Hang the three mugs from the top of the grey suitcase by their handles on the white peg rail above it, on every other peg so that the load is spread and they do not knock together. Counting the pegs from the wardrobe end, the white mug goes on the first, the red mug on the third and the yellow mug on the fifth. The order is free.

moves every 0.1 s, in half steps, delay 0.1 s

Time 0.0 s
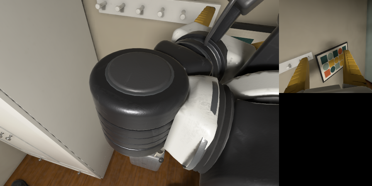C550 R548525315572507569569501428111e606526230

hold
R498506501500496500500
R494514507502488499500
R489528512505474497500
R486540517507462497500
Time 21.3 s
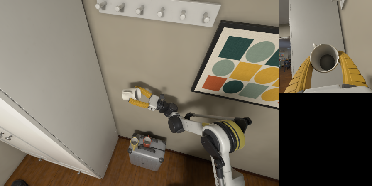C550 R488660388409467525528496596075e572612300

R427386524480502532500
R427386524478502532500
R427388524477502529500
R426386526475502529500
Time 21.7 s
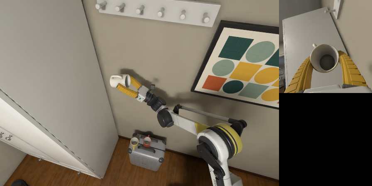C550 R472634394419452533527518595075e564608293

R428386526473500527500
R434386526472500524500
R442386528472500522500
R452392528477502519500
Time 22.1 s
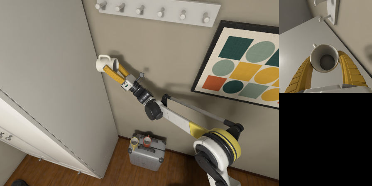C550 R459613400426447542523538590075e561606288

R463398528480502516500
R477402529483502512500
R487400530483502510500
R497400530486504509500
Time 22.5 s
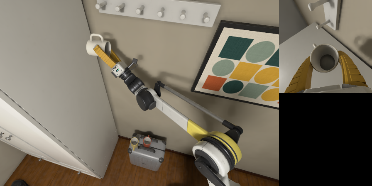C550 R453592406432446550520552583075e559604284

R503402530490504508500
R506414528492504506500
R507426524492504506500
R505450515
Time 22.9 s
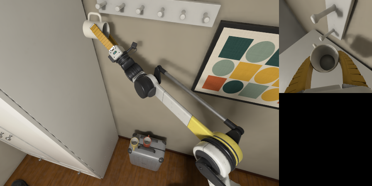C550 R454572413436448557519561577075e559604284

R502468509
R501484504500500502500
R501492504
R500496500500500502500
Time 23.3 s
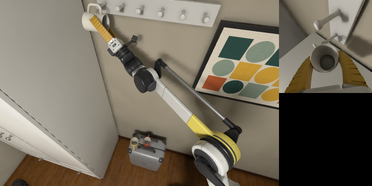C550 R454568414437448558519562576075e558605285

hold
hold
hold
R501498502
R503496507
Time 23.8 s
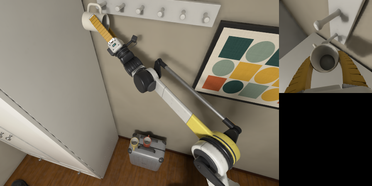C550 R454567414437448558519562576075e558605285

R504496511
R504498511
R504498509502502500500
R504496509
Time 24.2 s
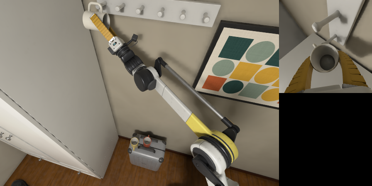C550 R454567416437448558519562576075e558606286

R504496511
R503498513500500502500
R504500511
R504500511
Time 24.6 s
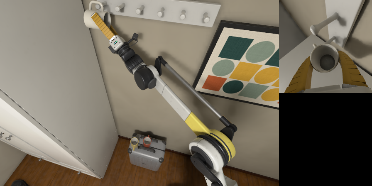C550 R455567418438447558519562576075e557608288

R504500511
R504500511
R502500511
R504500511
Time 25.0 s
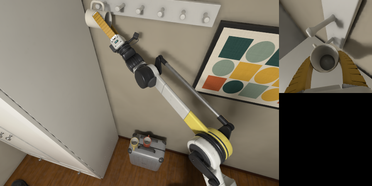C550 R456567421438447558519562576075e557609290

R504500511
R504500511
R504500511
R504498511
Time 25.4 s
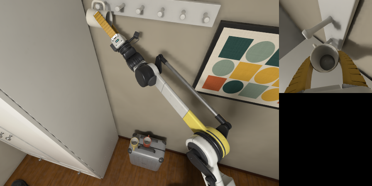C550 R456568423438447558519562576075e556612293

R506498512
R504500511
R504502511
R504502509
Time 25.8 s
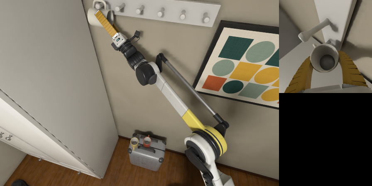C550 R457568426438447558519562576075e556614295

R504500509
R504500509
R504502509
R506504510
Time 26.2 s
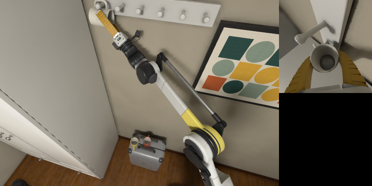C550 R458568428438447558519562576075e556615296

R506504508
R505504503
R504502499
R503500497
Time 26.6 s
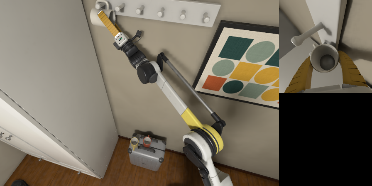C550 R459569429438447558519562576075e556616297

hold
hold
hold
R500500500500500500514
hold
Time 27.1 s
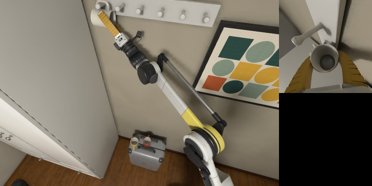C550 R459570429438447558519562576075e556615296

hold
hold
hold
hold
hold
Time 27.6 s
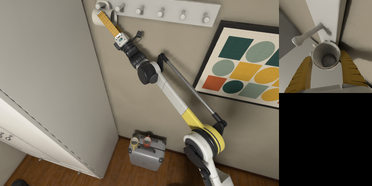C550 R459570429438447558519562576092e556615296

hold
R513510489
R526522477
R537530465
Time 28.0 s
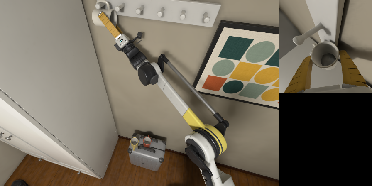C550 R462572427438447558519562576092e559611293

R540534460500500498508
R533540456499500498500
R524548450495500497500
R503564435489498493500
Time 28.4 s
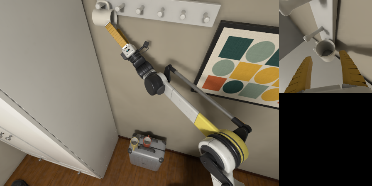C550 R469579419438448558519562576092e563603286

R489584424486498489500
R489600424481502483500
R499610432476506480500
R517618446471510477500
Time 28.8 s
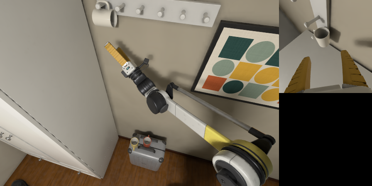C550 R468600402435462565527569567100e569593272

R529624455467514474500
R541628466466518471500
R545630474464520469500
R544626477466520470500
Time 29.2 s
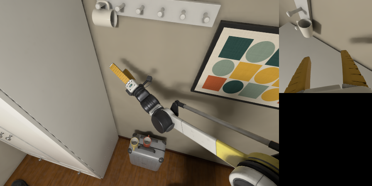C550 R475623395438486577544575549100e572590265

R544624477466520470500
R545622475466520470500
R545620475468522470500
R545624475468522472500
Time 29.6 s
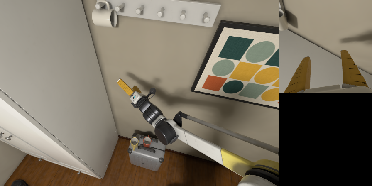C550 R486652390451520585567571521100e574588260

R547624476468522472500
R549624476468522470500
R547620476470522470500
R544620477470522470500
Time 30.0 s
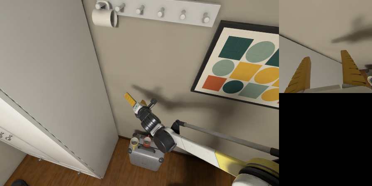C550 R495675385469542585579561499100e572589261

R546622478470522470500
R547622476470524470500
R547622476472524471500
R542624479474524471500
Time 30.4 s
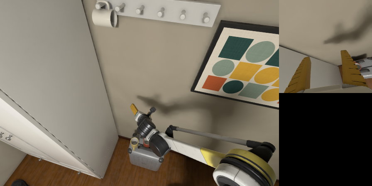C550 R505700380492562578588542476101e564593268

R539624482475524474500
R536624486477524476500
R530620486478522479500
R525618489482518481500
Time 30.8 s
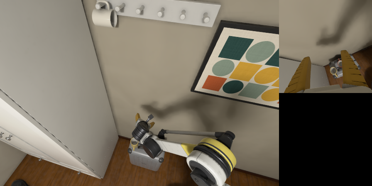C550 R514729376519573566587519455101e550607282

R520614494485516484500
R515612499487514487500
R510610502490512491500
R507612506492510492500
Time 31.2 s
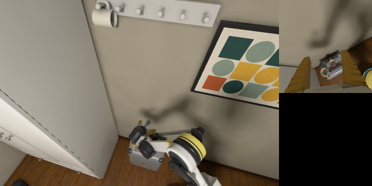C550 R517749375531575558584508446101e542620290

R505606505491508494500
R503594503493508494500
R503576503495506497500
R501550502497504497500
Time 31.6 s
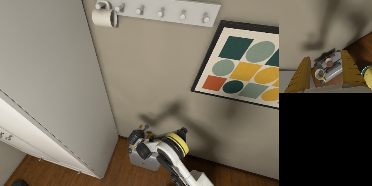C550 R519770376537576553581502441101e534639298

R502530500
R500514500
hold
hold
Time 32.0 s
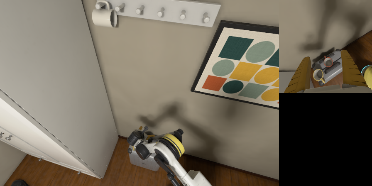C550 R519776376539576552580500440101e533646300

hold
R498502500
R500508500e500508500
R500520500e500520500
R500530500e500530500
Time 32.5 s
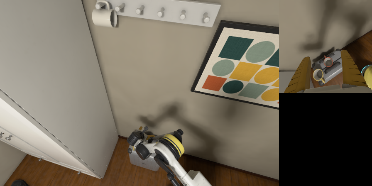C550 R519777376539576552580500440101e533647300

R500540500e500540500
R500548500e500548502
R500556500e498556501
R500556500e498556501
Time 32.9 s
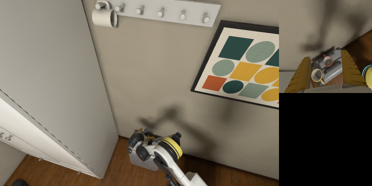C550 R519786376539576552580500440101e533655300

R500554500e500552502
R500540500e500540500
R500538500e500538500
R500540500e500540500
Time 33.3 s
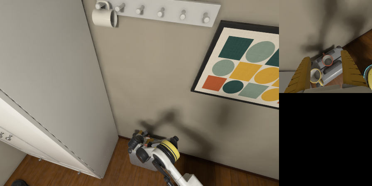C550 R519797376539576552580500440101e532666301

R500540500e500540500
R500542500e500542500
R500544500e500546500
R500546500e500546500
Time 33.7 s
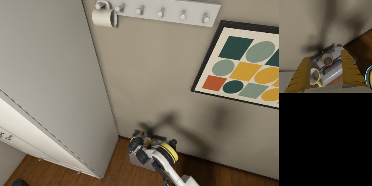C550 R519805376539576552580500440101e532674301

R500548500e500548500
R500546500e500548500
R498548500e500548500
R500546500e500546500
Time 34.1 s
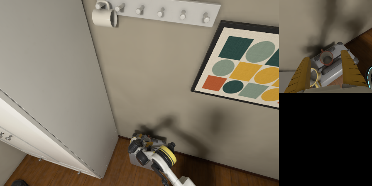C550 R519815376539576552580500440101e532684301

R500548500e500548502
R500546500e500546500
R500546500e500546500
R500542500e500542500
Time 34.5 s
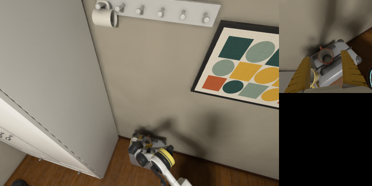C550 R519826376539576552580500440101e532696301

R500536500e502536499
R500522500e502524499
R500514500
hold
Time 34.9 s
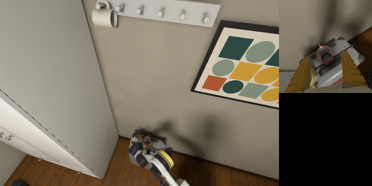C550 R519832376539576552580500440101e533702300

hold
hold
hold
hold
R502518509
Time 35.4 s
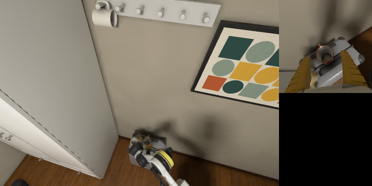C550 R519832376539576552580500440101e533702300

R506534518498502500500
R511548523
R513552522
R514552520
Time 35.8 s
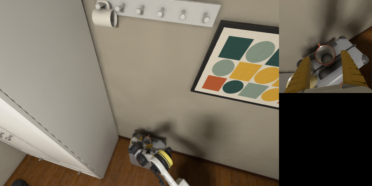C550 R520839380540577551579499439101e533708303

R512548519
R509538514
R506526508
R505514503
